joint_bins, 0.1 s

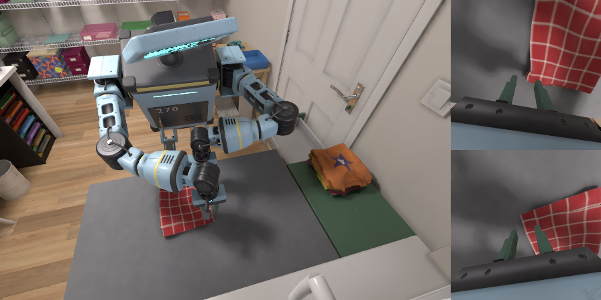R joints 109 -2 -88 63 -99 89 66, 542 59 833, -3 0 -100, 0 -100 0, 36. L joints 114 25 -99 121 77 -81 96, 389 57 831, 5 -3 -100, -2 -100 2, 36. Torso joints 383. Base. Camera 920 32 1553, -67 15 -73, 22 98 0

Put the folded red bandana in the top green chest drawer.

128 129 129 131 128 127 129 83 128 128 128 128 128 128 128 84 128 128 128 128
